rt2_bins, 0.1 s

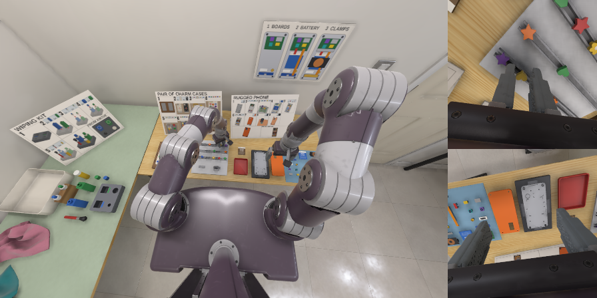R 336 -242 1050, 0 0 -100, 0 100 0, 94. L 521 52 843, 1 0 -100, -55 84 -1, 23. Base. Camera 9 3 1710, 48 3 -88, 6 -100 0

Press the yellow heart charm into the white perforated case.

0 128 128 128 128 128 128 0 128 128 128 128 128 128 192 128 128 128
